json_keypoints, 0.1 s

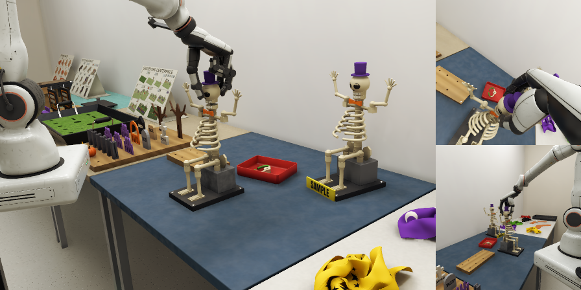R 574 91 323, 0 0 -100, 90 43 0, 46, tips 21 32 176, 34 99 178, 9 100 177, -14 61 80, -31 59 72. Camera 414 -1126 542, 13 94 -30, 98 -16 -7
{"arm": {"points": [573.8, 90.8, 443.0, 543.9, 76.7, 323.0, 603.7, 105.6, 323.1], "thumb": [21.2, 31.9, 176.2], "index": [33.7, 99.2, 178.3], "middle": [9.3, 100.0, 177.5], "ring": [-14.2, 60.6, 79.8], "little": [-30.9, 59.1, 72.4]}}

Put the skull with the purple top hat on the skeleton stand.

{"arm": {"points": [573.7, 90.8, 441.6, 550.6, 80.0, 321.6, 596.9, 102.4, 321.6], "thumb": [23.1, 51.5, 172.3], "index": [32.8, 87.9, 175.4], "middle": [9.0, 90.8, 174.7], "ring": [-14.4, 61.1, 79.5], "little": [-30.3, 59.0, 72.4]}}
